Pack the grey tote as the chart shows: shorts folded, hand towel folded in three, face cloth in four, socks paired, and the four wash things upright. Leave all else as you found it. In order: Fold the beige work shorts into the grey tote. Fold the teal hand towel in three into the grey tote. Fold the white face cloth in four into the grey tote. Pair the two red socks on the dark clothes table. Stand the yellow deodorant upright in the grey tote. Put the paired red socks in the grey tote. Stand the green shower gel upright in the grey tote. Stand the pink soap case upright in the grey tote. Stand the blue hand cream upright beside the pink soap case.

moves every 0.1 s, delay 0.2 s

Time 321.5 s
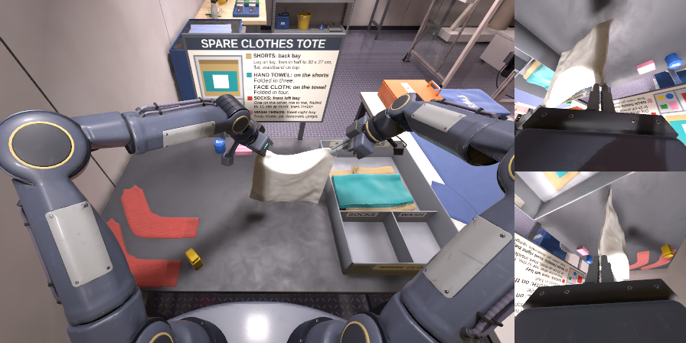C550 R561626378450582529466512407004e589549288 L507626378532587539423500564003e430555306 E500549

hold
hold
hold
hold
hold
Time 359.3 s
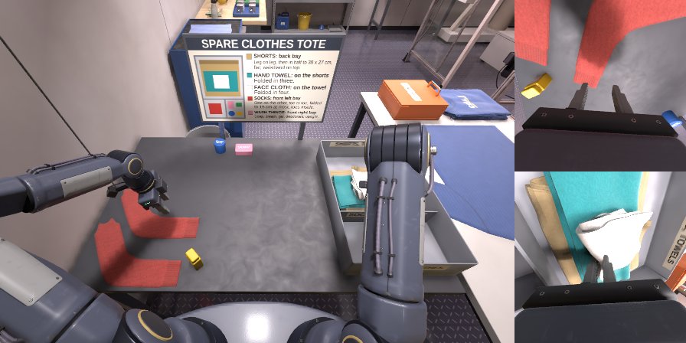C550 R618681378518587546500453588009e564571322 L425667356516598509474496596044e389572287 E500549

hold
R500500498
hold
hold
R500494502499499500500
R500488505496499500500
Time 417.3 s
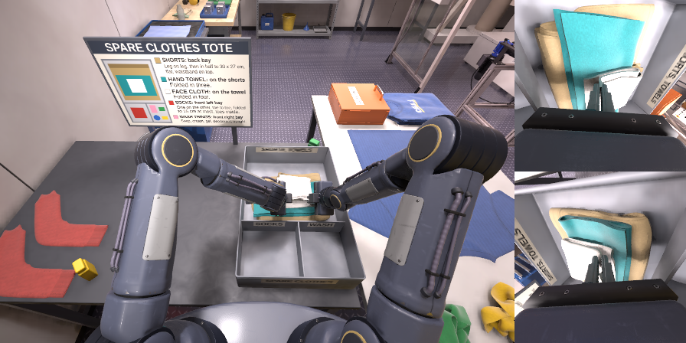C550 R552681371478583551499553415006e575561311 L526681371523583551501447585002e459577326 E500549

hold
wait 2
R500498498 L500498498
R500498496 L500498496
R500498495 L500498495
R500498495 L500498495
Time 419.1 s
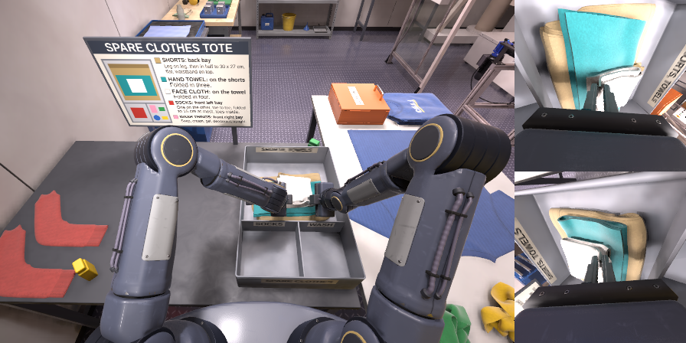C550 R552680369478583552499553415008e575560310 L526681369523583551501447585007e459576326 E500549

R499499499500500500507 L499499499501500500508
R499498499 L499498499
R499497499500500500514 L499498499500500500515
R499497498 L499497498
R500496497500500500504 L500496498500500499503
R500493496499500500500 L500493496499500500500
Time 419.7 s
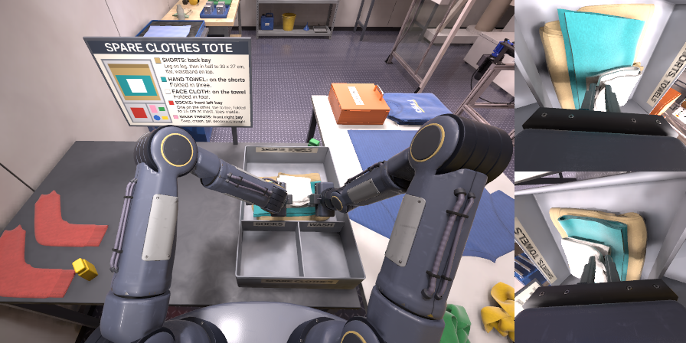C550 R552680369478583552499553415022e575559310 L526680369523583551501447585022e459576325 E500549

R499489494498500500503 L499489494498500500503
R499485492 L499484491498500500500
R499484491498500500500 L499484491498500500500
R499490494 L500490494
hold
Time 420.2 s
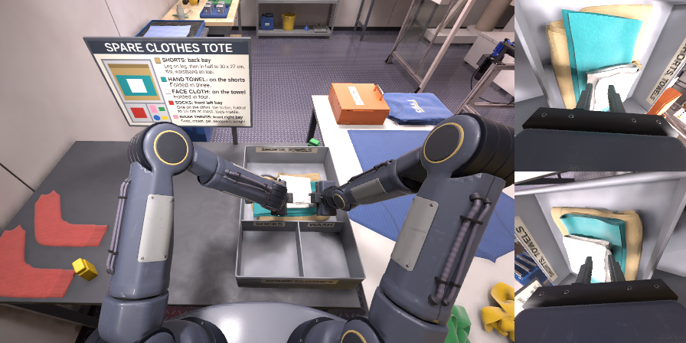C550 R552676367478584550499551414029e578556305 L526676367523584549501449586028e458572323 E500549

hold
hold
R503488495495500500505 L491487496495500500505
R507476492491500500510 L483476492490500500510
R511471491489500499500 L480472490489500500500
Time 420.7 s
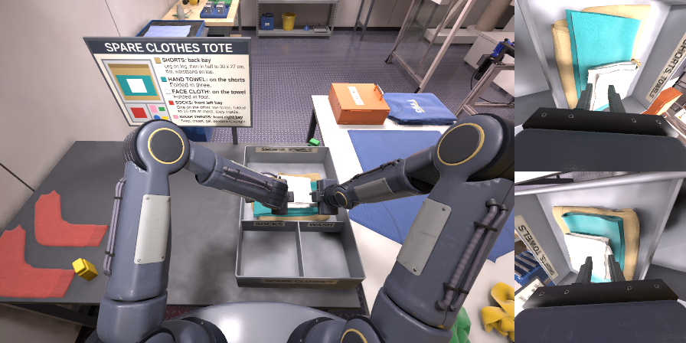C550 R552673366478584549499550413029e579555303 L526673366523584549501450587028e457570322 E500549

R510474490489500499508 L478475490488500500512
R510477490489501499500 L475477492488498500500
R510478490489503499500 L473479493489497501500
R511480490490505498500 L471480493490496501500
R513482489490505497503 L469481493490496501504
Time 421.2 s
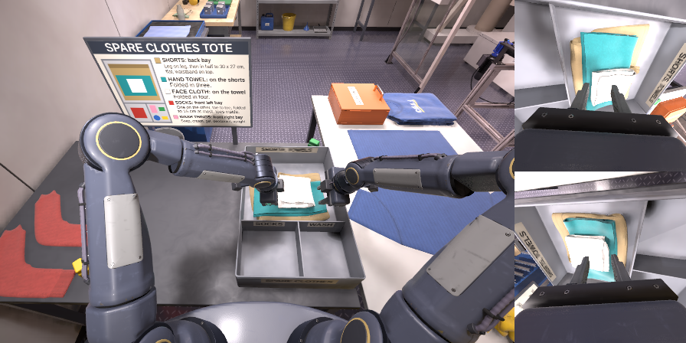C550 R557661361479592532499532405041e594554290 L516661362522592531500468595040e442564318 E500549

R513483489490504497500 L467484494490496502500
R512485490491504498500 L468486495490496502500e476501493
R508491494494503498500 L480491497
L492497498498499500500
hold
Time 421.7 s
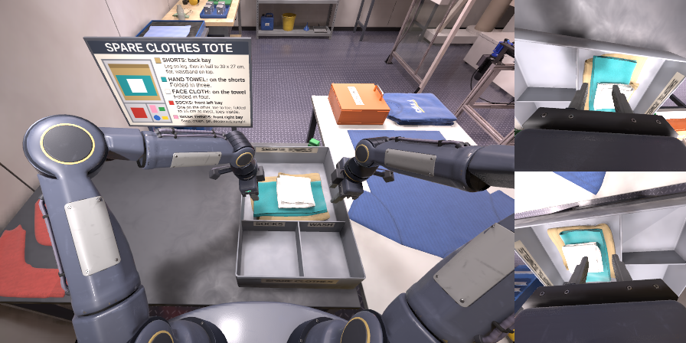C549 R564651356485598516491515401044e593550285 L500652359518597515493486599044e428562312 E500549

L500500499
hold
hold
B500502500
B501510502
B502520504
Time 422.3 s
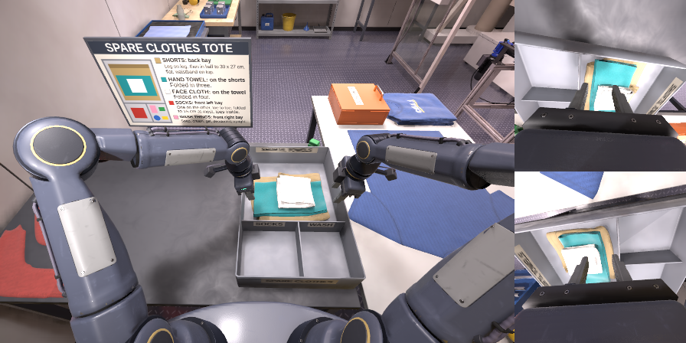C550 R565651356486598514490513401044e593550285 L498651359518597513493488599044e426563312 E500549

B502531506
B502541508
B503549510
B504556511
B504561512
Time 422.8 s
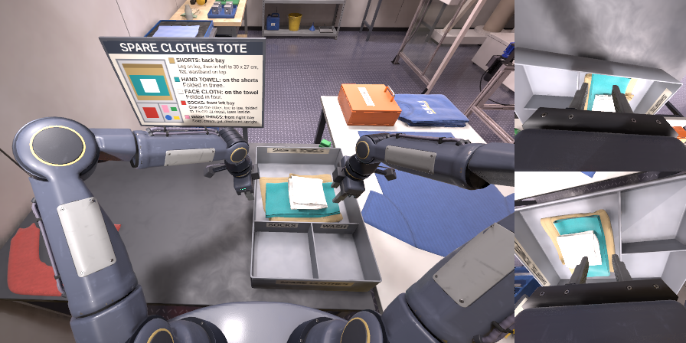C550 R564651356486598514490513401044e592550285 L497651359518598513493488599044e425563312 E500549

B505566513
B505566513
B504568513
B504566513
B504562512
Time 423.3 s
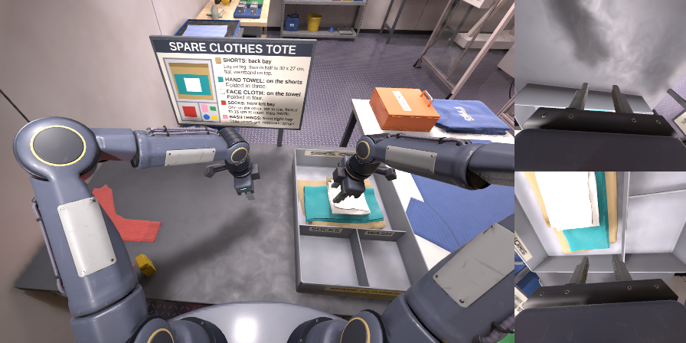C550 R565651356486598514490513401044e593550285 L497651359518597514493488599044e426563312 E500549

B504558511
B503549510
B503543509
B502532507
B501522504
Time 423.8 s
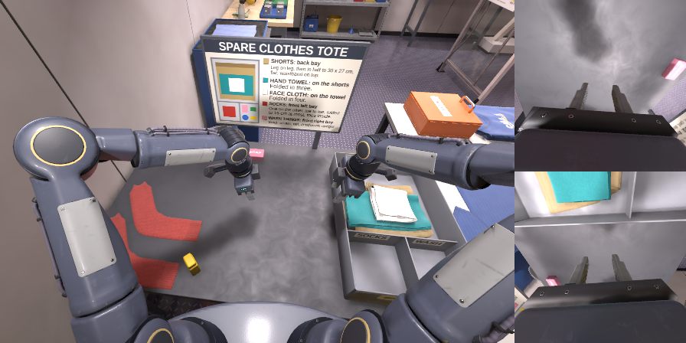C550 R565651356487598514490513401044e593550285 L498651359518597514493488599044e427563312 E500549

B501511502
hold
hold
hold
hold
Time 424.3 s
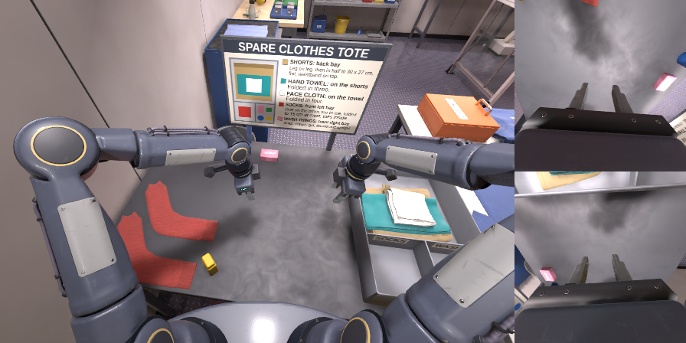C550 R565651356487598514490513401044e593550285 L498651359518597514493488599044e427563312 E500549

R497499498 L496499499500499500500
R487499495499502500500 L484500498499493500500
R476499491498504499500 L469500497499486500500
R469499489498504499500 L462500496499483499500
R468499488498504499500 L462501496498482499500
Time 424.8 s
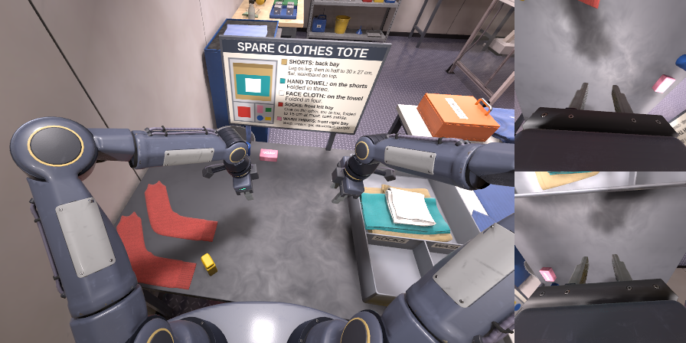C550 R563651355486598513489512401044e592550285 L495651359517598514488488599044e425562311 E500549

R469500488498504499500 L462503496498482500500
R470500489497505500500 L464503497498483500500
R470500489497505500500 L464503497498482500500
R469500489498504499500 L465503497499482500500
R470500489498504499500 L465504496499483500500
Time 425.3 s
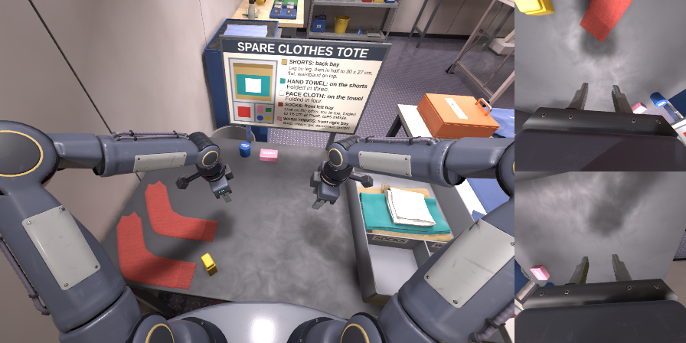C549 R547651350489599510481508402044e586548289 L475652357513598516457491590044e418556301 E500549

R469500488498504500500 L466504497498483499500e489498489
R470500488498504500500 L467505497498483499500e490500491
R470500489498505500500 L468505498498482500500e493499491
R470501489497505500500 L469505498498482500500e495499493
R470501489497504499500 L469505498498482500500
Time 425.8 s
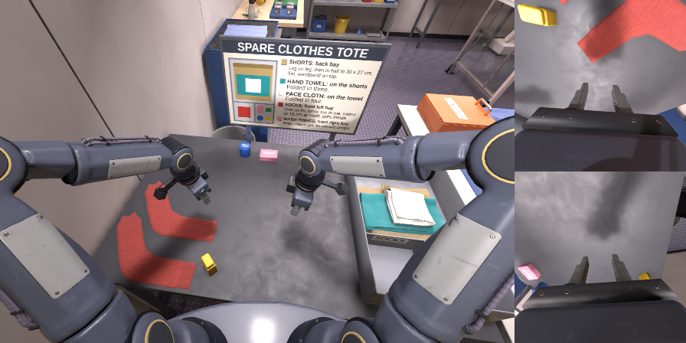C549 R530651344491599507473504404044e578547293 L456655356509598516430495571044e413554294 E500549

R470500489498504499500 L470505498499483500500
R470500489498504500500 L471505498499483500500
R470500489498504500500 L472506499498483500500
R470501489498504500500 L473506500498483500500
R470502489497504500500 L473506499500482501500
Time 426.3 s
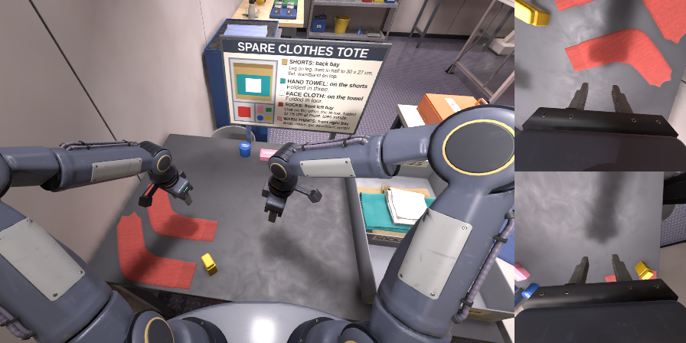C549 R514652339493600503465500406044e568547298 L440658356504599515410497544044e411553290 E500549

R470502489497504500500 L474506499501482503500
R470503489497503501500 L475507499501482504500
R470504489498503501500 L475508500501482503500
R469505489498504501500 L475509499501482503500
R469506489497504501500 L475510499500482503500
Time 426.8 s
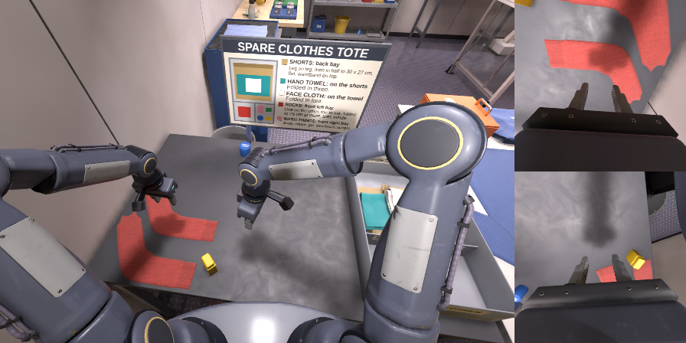C549 R497653333493600498459496409044e557549303 L425662356497599515401495512044e410553290 E500549

R469507489497503501500 L476510500501482503500
R470508489497503501500 L477511500501482504500e499507509
R471509489498504501500 L478511499501483504500
R471510489498504501500 L478512500501482503500
R470510489497503501500 L479512500501482503500
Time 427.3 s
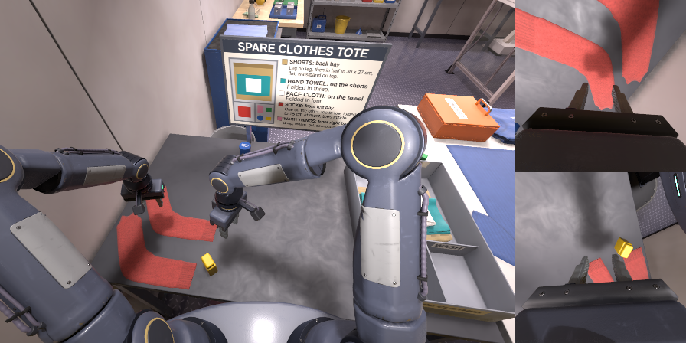C549 R480657328492599494453491412044e544553307 L412668356486598513403489478044e411555293 E500549

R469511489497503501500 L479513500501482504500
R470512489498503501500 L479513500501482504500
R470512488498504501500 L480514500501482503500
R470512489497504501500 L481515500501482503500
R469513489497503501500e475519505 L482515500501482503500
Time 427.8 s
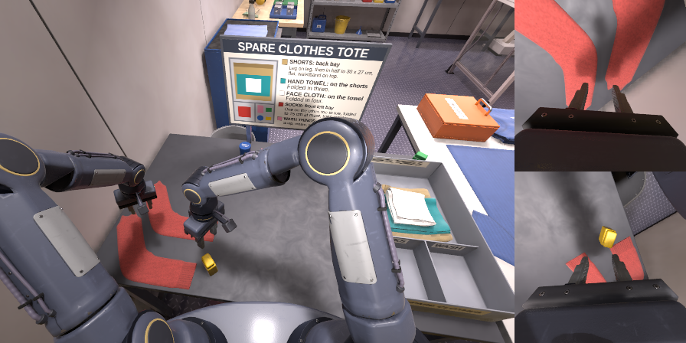C550 R464663322491599489447486416044e531560310 L400675357477597508417484447044e412560300 E500549

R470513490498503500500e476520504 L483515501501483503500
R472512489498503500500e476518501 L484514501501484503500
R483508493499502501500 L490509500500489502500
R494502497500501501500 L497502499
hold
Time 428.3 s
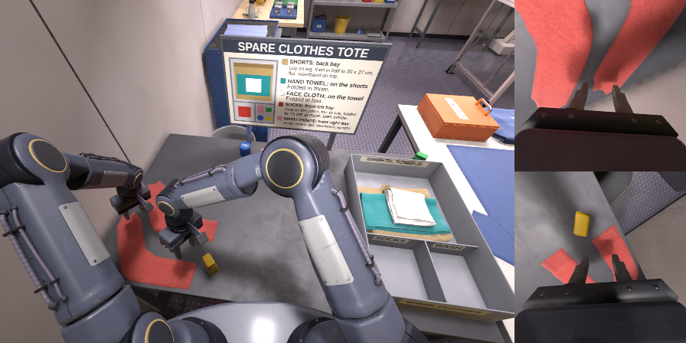C550 R447670317490598485442482421044e517569311 L390684357471596501439482423044e412567307 E500549

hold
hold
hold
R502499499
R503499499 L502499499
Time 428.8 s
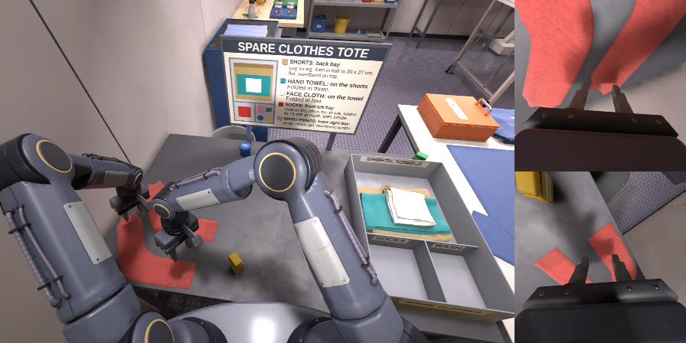C550 R445671316489598485441481421044e516570311 L389685357470595499442481421044e412568308 E500549

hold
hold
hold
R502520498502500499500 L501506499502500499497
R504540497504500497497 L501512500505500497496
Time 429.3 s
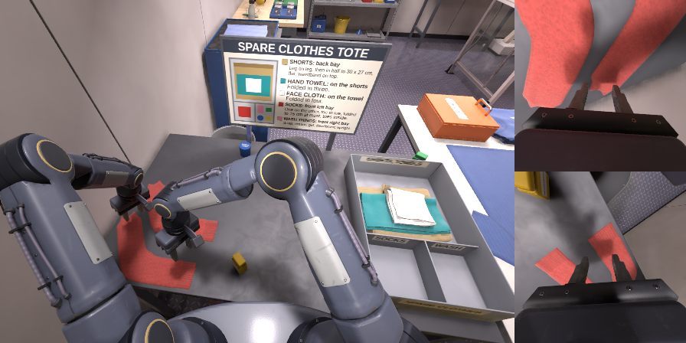C550 R446671316489598485442481421044e516569311 L389685357470595499442481421044e412568308 E500549

R504545496505500496500 L500515499505500496500
R503537496505500497500 L500513499505500496500
R503530497505500497500 L501511499505500497500
R502523498505500497500 L500509499505500497500
R501516499504500498500 L500508499
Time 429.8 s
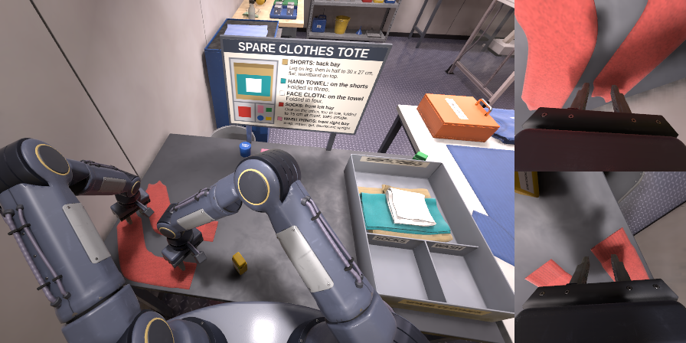C550 R447690315494600492441490420041e508576310 L389692357476597507441491420040e410571308 E500549

R501510499 L499508499
R501506499 L500506500
R501504500500500500497 L500505500
R501502499 L500502499501500500500
hold
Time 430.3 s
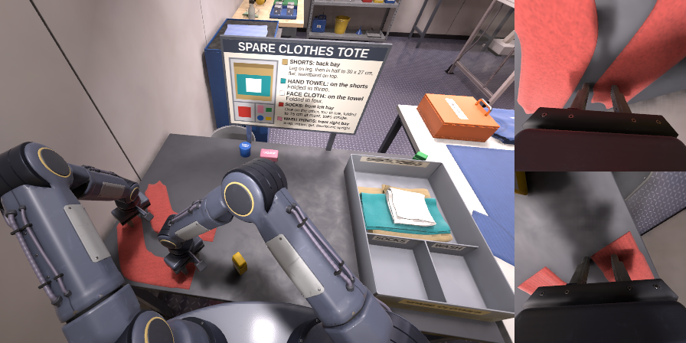C549 R447697315497600496440495420041e502581308 L388696358478597510441494420040e408573309 E500549

hold
hold
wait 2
R500502498500500500495 L500501499499500500494
hold
R501502499
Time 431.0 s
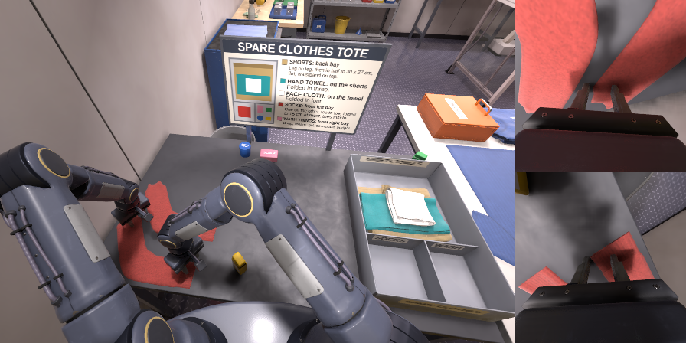C549 R447697316497600496440495420038e501581308 L388696358478597511441496420040e407573309 E500549

hold
hold
hold
R502502499500500500496 L500501499500500501495
hold
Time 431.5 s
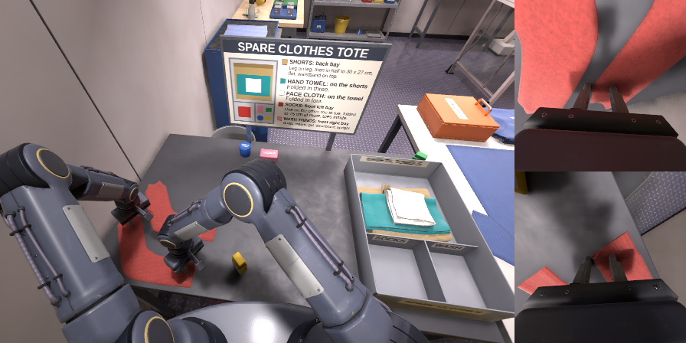C549 R447697315497600496440495420033e501581308 L388696358478597510440495420034e407574309 E500549

hold
hold
R501502499500500500496 L501501499500500500495
hold
R502502499
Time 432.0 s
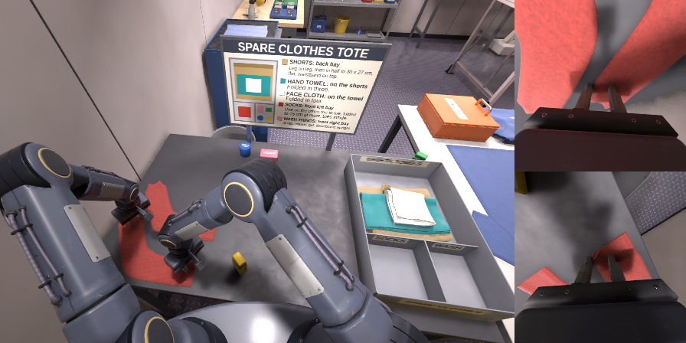C549 R447697315497600496440495420026e501581308 L388696358478597510440495420025e408574310 E500549

hold
R502502499500500499495 L501501499500500500496
hold
hold
hold
R502502499500500500496 L501501499501500500495
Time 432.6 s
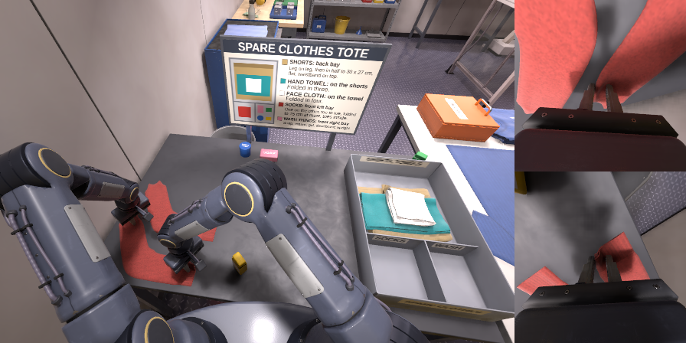C549 R447697315497600496440495420021e502581309 L388696358478597510441494420021e408574310 E500549

hold
hold
hold
R502502500501500500495 L502502499500500500496
hold
hold
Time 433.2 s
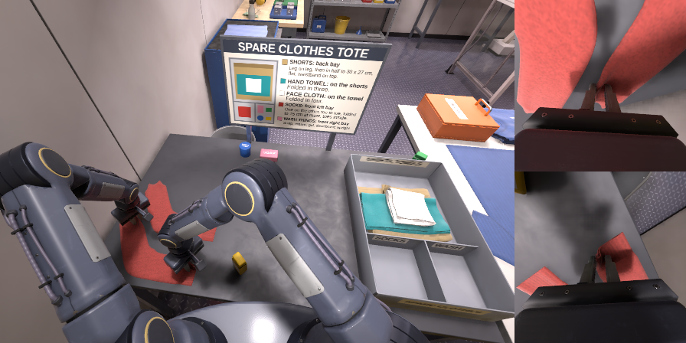C549 R447697315497600495440494420017e502581309 L388696358477597511441495420016e408573310 E500549

R502502499500500499500
R502502499500500499497 L502502499500500499496
R502502499500500499497
hold
hold
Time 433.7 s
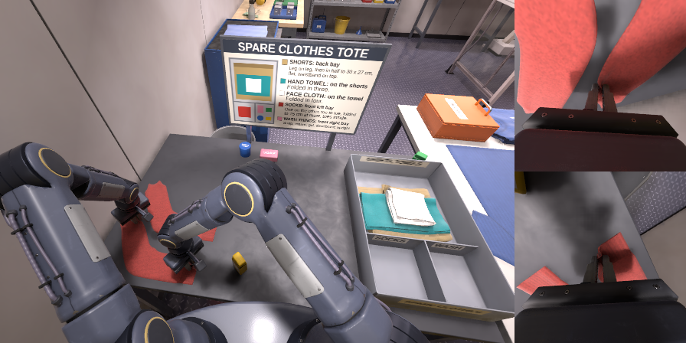C549 R447697315497600496440495420009e502581309 L388696358478597510441495420008e408573310 E500549

R503502499500500500497 L502502499500500500497
hold
R502502499500499500503 L501502499500500500504
R502502499500499499495 L501502499500500500495
R502502499500500499500
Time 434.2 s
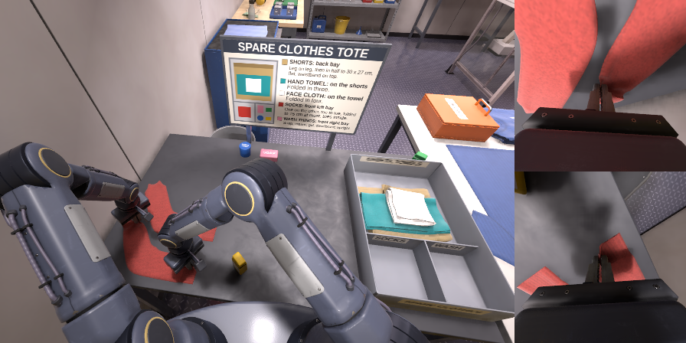C549 R447697315496600496440494420004e502581309 L388696358477597510441495420003e408573310 E500549

hold
hold
hold
hold
hold
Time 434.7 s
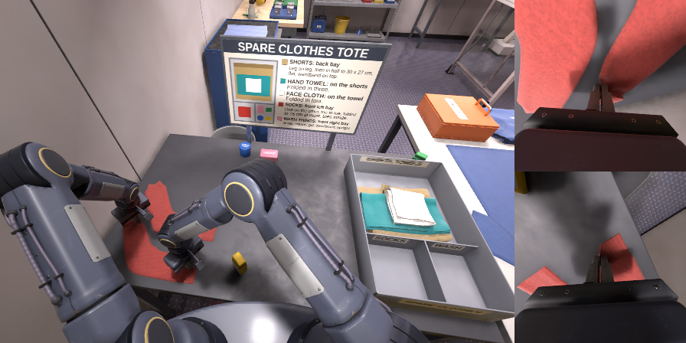C549 R447697315497600496440495420003e502581309 L388696358477597510441495420002e408574310 E500549

hold
R501497498 L501496498
R501491497 L500491497
R500487496 L499486496
R499485496 L499485496
R499486496 L499485496
R499486497 L499486497
R500491498 L500491498
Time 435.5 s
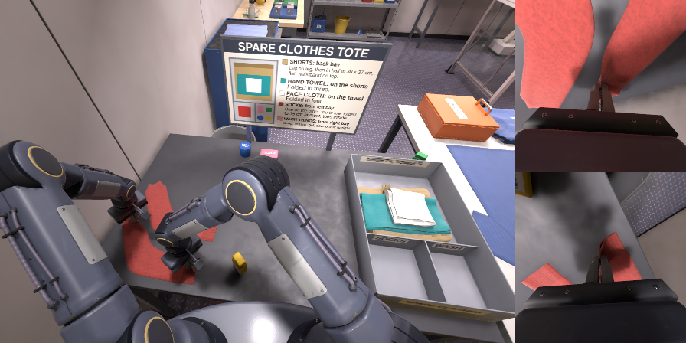C549 R447692314497600496440495420003e503578307 L387692357478597510441495420002e408570306 E500549

hold
hold
hold
hold
R501493499501500500500 L501492499501500499500
R501486499502500499500 L502485499e495493489
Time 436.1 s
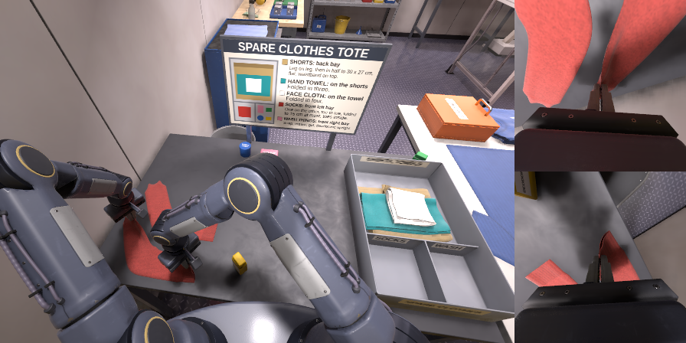C549 R446689314497600496440495420003e504575306 L387688356478597510441495420002e408568304 E500549

R501483499 L502482499502500499500
R502484499501500499500 L501484499
R502483500501500499500 L501484500501500499500
R501483500502500499500 L502483500501500499500
R501484500502500499500 L501483500502500499500
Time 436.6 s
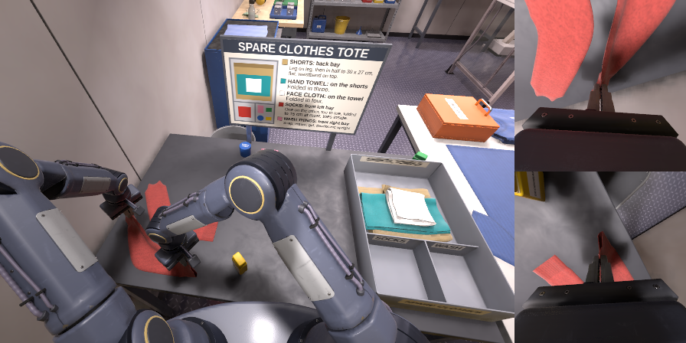C549 R446682314498600498440497420003e505571304 L387682356479597512441497420002e407564300 E500549

R501484500 L501483501502500499500
R500482502501500499500 L501482502
R500481504 L500481504
R500480506 L499480506
R499479508 L498479508
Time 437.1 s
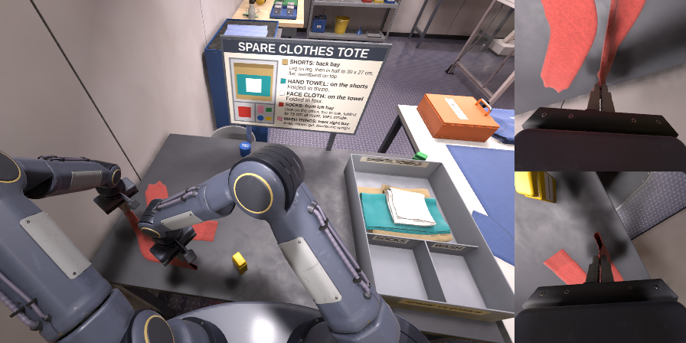C549 R446673315500600500440500420003e507566302 L387673357481597514441500420002e407559294 E500549

R497481509 L497479510
R496483510 L497483509
R496487510 L496487509
R496491509 L495490509
R494496507 L494495508
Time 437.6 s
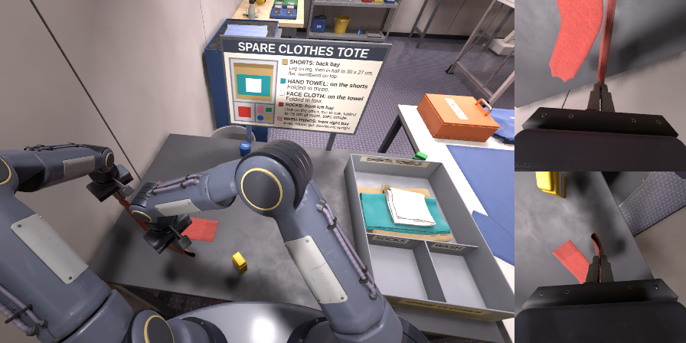C549 R445663319501600500440501420003e509564301 L386663362481597514441500420002e407557292 E500549

R492498506 L492498507
R490500506 L490500506
R490501506 L490500505
R494501503 L494501503
R498500500
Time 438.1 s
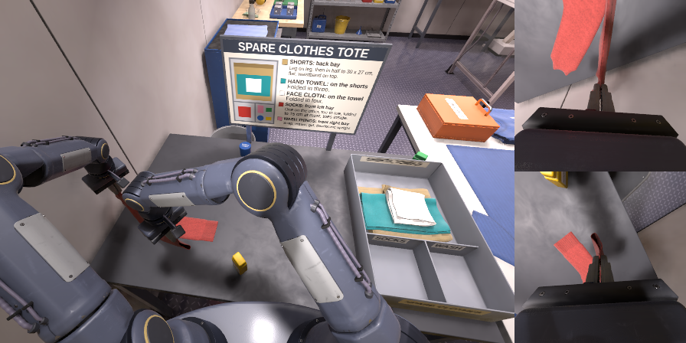C549 R441661324501600500440500420003e507567302 L381661366481597514440500420002e406560294 E500549

hold
hold
hold
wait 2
R501505499 L501505499
R501512499 L501511499
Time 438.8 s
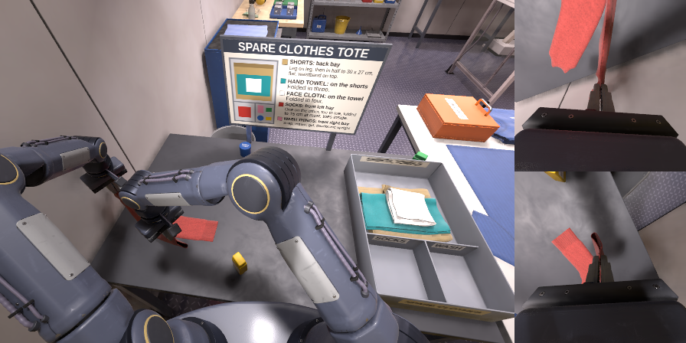C549 R439662325501600500440500420003e506569303 L380661367481597514441500420002e406561295 E500549

R502514500 L501513499
R502512500 L501512499
R502510499 L501510499
R501509499500500501500e500507506 L502508500
R502507501499500501500 L503507501499500501500
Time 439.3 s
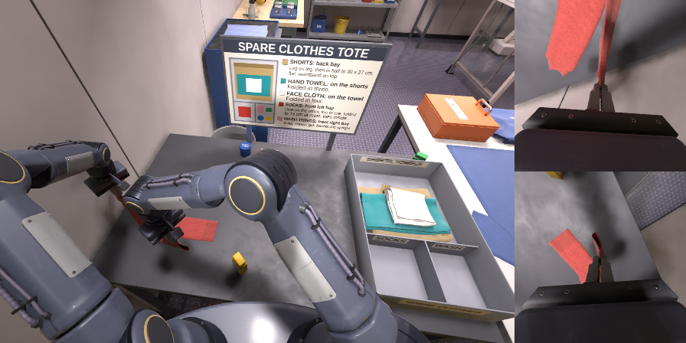C550 R439667325501600500440500420003e505571303 L380667367481597514440500420002e405563297 E500549

R504506503498500502500 L504505503498500502500
R505505504497500503500 L505504504497500503500
R506504505497500503500 L506503505497500503500
R507504507497500502500 L506504507497500502500
R507504507497500502500 L506504507497500502500e502511512
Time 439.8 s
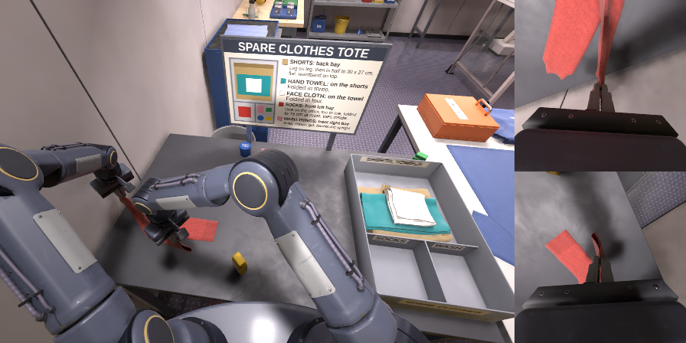C549 R440671326498600497440497420003e506573307 L381671369479597512441496420002e406566301 E500549

R506505507497500502500 L506505507497500503500
R506506507497500503500 L507506507497500503500
R506507506496500503500 L507507507497500503500
R508509507496500503500 L507508507497500502500
R508509507497500502500 L507508507497500502500
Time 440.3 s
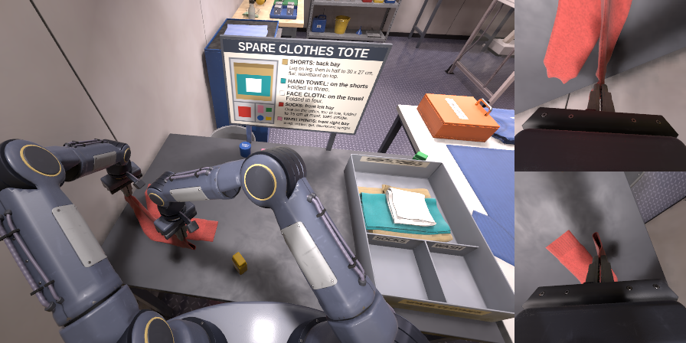C550 R443674330494599492441489420003e511576312 L384674373474596506441489420002e409570307 E500549

R507508507497500502500 L507508507497500503500
R506508507497500503500 L507507507497500503500
R507508507497500503500 L508507508497500503500
R508508508497500502500 L507507508497500502500
R507507508497500502500 L507507507497500502500
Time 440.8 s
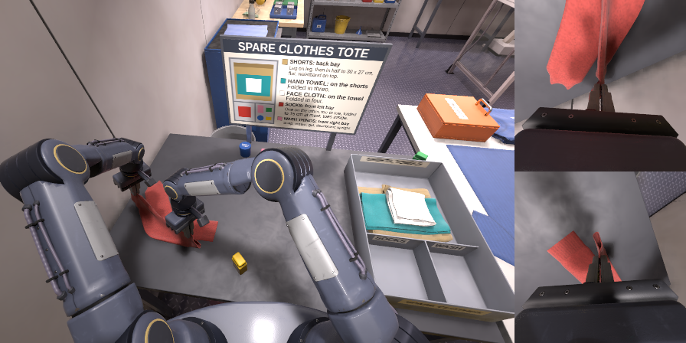C550 R446679335489598485442481421003e515581318 L387679377470595500442482421002e413576314 E500549

R507507507497500502500 L506507506497500502500
R507507506497500502500 L507507507497500503500
R507507507497500503500 L507507507497500503500
R507506508498500503500 L507506507498500502500
R507507507498500502500 L507506507498500502500
